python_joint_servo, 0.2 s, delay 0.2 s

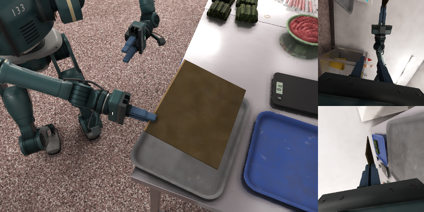R joints 110 -24 -130 57 -4 -19 -124, 582 309 197, 62 76 -18, -14 -12 -98, 3. L joints 34 124 -84 129 -139 -62 116, 293 340 172, 68 -73 2, -2 1 100, 35. Torso joints 245. Camera 943 154 833, -51 25 -83, 42 91 2
right.servo_j([1.916, -0.416, -2.277, 0.996, -0.078, -0.329, -2.158])
right.gripper.move(0.003)
left.servo_j([0.586, 2.172, -1.463, 2.248, -2.420, -1.086, 2.032])
left.gripper.move(0.035)
torso.move(0.245)

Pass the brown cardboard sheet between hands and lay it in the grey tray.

right.servo_j([1.910, -0.414, -2.272, 0.995, -0.083, -0.331, -2.162])
right.gripper.move(0.000)
left.servo_j([0.587, 2.168, -1.465, 2.245, -2.421, -1.086, 2.029])
torso.move(0.202)
